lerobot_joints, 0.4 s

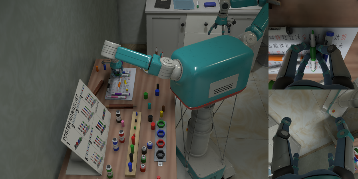R joints 137 91 -121 129 116 -78 -19, 341 -320 225, 0 0 -100, 31 95 0, 126, tips 0 -73 123, 72 0 123, 0 72 123, -72 0 123. L joints 97 73 -119 92 -67 54 40, 475 407 19, -3 -6 -100, 96 26 -4, 23, tips 0 18 124, 19 0 123, 0 -19 124, -18 0 124. Torso joints 349. Base. Camera -950 879 1259, 68 -28 -68, -41 -91 -4
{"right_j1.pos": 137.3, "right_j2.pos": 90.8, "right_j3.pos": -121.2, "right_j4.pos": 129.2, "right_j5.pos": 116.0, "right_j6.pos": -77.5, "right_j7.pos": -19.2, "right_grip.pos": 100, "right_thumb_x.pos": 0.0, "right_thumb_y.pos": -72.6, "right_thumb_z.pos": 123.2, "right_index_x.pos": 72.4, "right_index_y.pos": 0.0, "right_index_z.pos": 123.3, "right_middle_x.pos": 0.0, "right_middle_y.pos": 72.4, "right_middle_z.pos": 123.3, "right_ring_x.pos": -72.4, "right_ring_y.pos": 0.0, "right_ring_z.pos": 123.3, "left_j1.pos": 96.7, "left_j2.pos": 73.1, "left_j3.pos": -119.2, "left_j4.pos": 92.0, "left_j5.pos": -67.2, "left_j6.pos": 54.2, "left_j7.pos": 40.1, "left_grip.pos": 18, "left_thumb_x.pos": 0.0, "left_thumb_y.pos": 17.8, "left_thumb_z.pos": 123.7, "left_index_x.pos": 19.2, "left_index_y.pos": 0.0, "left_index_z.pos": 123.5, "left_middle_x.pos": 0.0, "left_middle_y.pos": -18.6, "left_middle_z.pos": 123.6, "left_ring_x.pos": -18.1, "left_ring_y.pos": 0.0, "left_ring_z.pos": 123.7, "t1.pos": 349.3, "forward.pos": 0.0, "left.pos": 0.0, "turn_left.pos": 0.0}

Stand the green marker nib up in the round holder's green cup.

{"right_j1.pos": 137.3, "right_j2.pos": 90.8, "right_j3.pos": -121.2, "right_j4.pos": 129.2, "right_j5.pos": 116.0, "right_j6.pos": -77.6, "right_j7.pos": -19.3, "right_grip.pos": 100, "right_thumb_x.pos": 0.0, "right_thumb_y.pos": -72.5, "right_thumb_z.pos": 123.2, "right_index_x.pos": 72.3, "right_index_y.pos": 0.0, "right_index_z.pos": 123.3, "right_middle_x.pos": 0.0, "right_middle_y.pos": 72.3, "right_middle_z.pos": 123.3, "right_ring_x.pos": -72.3, "right_ring_y.pos": 0.0, "right_ring_z.pos": 123.3, "left_j1.pos": 98.7, "left_j2.pos": 74.0, "left_j3.pos": -118.9, "left_j4.pos": 92.9, "left_j5.pos": -66.9, "left_j6.pos": 56.7, "left_j7.pos": 41.0, "left_grip.pos": 4, "left_thumb_x.pos": 0.0, "left_thumb_y.pos": 4.3, "left_thumb_z.pos": 117.3, "left_index_x.pos": 0.8, "left_index_y.pos": 0.0, "left_index_z.pos": 115.2, "left_middle_x.pos": 0.0, "left_middle_y.pos": -1.4, "left_middle_z.pos": 115.1, "left_ring_x.pos": -0.9, "left_ring_y.pos": 0.0, "left_ring_z.pos": 115.1, "t1.pos": 349.2, "forward.pos": 0.2, "left.pos": 0.0, "turn_left.pos": 0.0}
